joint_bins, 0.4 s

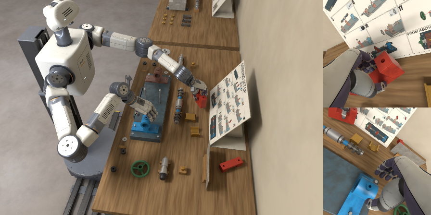R joints 66 59 -56 130 -123 87 -116, 487 -203 154, -1 8 -100, 100 1 -1, 59, tips 15 10 125, 21 84 125, 4 84 126, -12 84 121, -28 86 109. L joints 81 1 -81 45 42 -78 73, 754 38 73, 0 1 -100, -90 -43 0, 28, tips 19 -31 125, 24 -75 126, 3 -74 125, -12 -85 121, -28 -87 109. Torso joints 639. Base. Camera 689 -1043 1145, -9 67 -74, 99 14 0

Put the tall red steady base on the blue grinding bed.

128 128 128 128 128 128 128 156 128 128 128 128 128 128 128 128 128 128 128 128 128 128 128 130 162 132 194 141 130 100 37 128 128 128 128 128 128 128 128 128 128 128 128 128 128 128 128 128 128 128
